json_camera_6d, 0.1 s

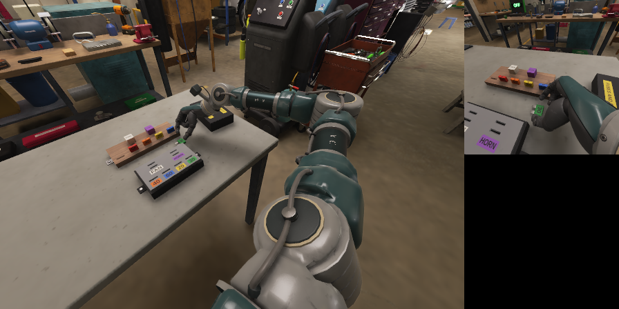R -192 -82 648, -45 86 26, -70 -52 49, 23, tips 15 19 124, 16 69 125, 6 44 73, -10 40 65, -21 39 59. Base. Camera 460, 0 -69 -72
{"arm": {"position": [-0.192, -0.082, 0.648], "rotation": [-0.559, -0.039, -0.828, -0.698, -0.517, 0.495], "gripper": 0.023, "thumb": [0.015, 0.019, 0.124], "index": [0.016, 0.069, 0.125], "middle": [0.006, 0.044, 0.073], "ring": [-0.010, 0.040, 0.065], "little": [-0.021, 0.039, 0.059]}, "base": [0.000, 0.000, 0.000]}

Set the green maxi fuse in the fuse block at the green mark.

{"arm": {"position": [-0.194, -0.079, 0.650], "rotation": [-0.556, -0.043, -0.830, -0.699, -0.517, 0.495], "gripper": 0.024, "thumb": [0.014, 0.020, 0.125], "index": [0.016, 0.072, 0.125], "middle": [0.006, 0.044, 0.074], "ring": [-0.010, 0.040, 0.067], "little": [-0.021, 0.039, 0.060]}, "base": [0.000, 0.000, 0.000]}
